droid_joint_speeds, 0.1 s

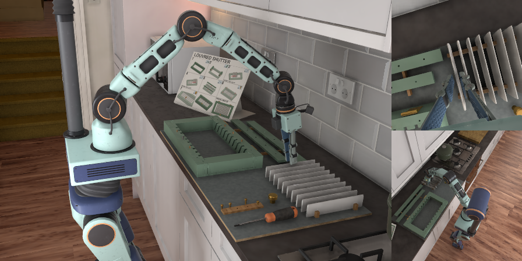R joints 12 42 -5 85 9 42 -21, 632 -148 77, 20 -1 -98, 0 -100 1, 19. Torso joints 423. Base. Camera -135 -1335 712, 30 88 -36, 95 -32 1

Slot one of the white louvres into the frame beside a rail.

[0.08, 0.07, 0.08, 0.04, 0.05, -0.13, -0.08, 0.86, 0.000, 0.000, 0.000, 0.00]
